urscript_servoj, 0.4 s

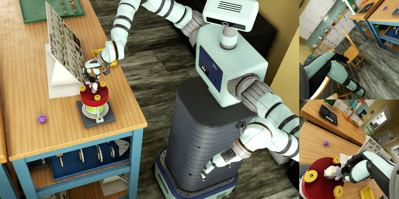R joints 129 47 -115 92 114 -90 137, 586 -157 191, 0 0 -100, 72 -69 0, 17, tips 13 26 104, 20 56 105, 5 56 105. L joints -28 84 66 123 121 -99 53, 356 450 248, 0 0 -100, -100 0 0, 81, tips 13 10 103, 18 -89 104, 3 -90 105. Torso joints 213. Base. Camera 854 865 1188, -33 -60 -73, -91 40 8
servoj([2.2458, 0.8275, -2.0153, 1.6117, 1.9919, -1.5761, 2.3940]) # right
rq_move(200) # right
set_thumb([0.013, 0.026, 0.104]) # right
set_index([0.020, 0.056, 0.105]) # right
set_middle([0.005, 0.056, 0.105]) # right
servoj([-0.4862, 1.4615, 1.1515, 2.1456, 2.1156, -1.7227, 0.9198]) # left
rq_move(0) # left
set_thumb([0.013, 0.010, 0.103]) # left
set_index([0.018, -0.089, 0.104]) # left
set_middle([0.003, -0.090, 0.105]) # left
set_torso([0.213])
set_base([0.000, 0.000, 0.0000])

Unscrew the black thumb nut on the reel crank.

servoj([2.0242, 1.1323, -1.7397, 1.7664, 1.6875, -1.1059, 1.3442]) # right
rq_move(250) # right
set_thumb([0.015, 0.044, 0.097]) # right
set_index([0.019, 0.046, 0.102]) # right
set_middle([0.004, 0.047, 0.101]) # right
servoj([-0.4855, 1.4601, 1.1498, 2.1419, 2.1156, -1.7219, 0.9151]) # left
set_base([0.000, 0.000, 0.0003])
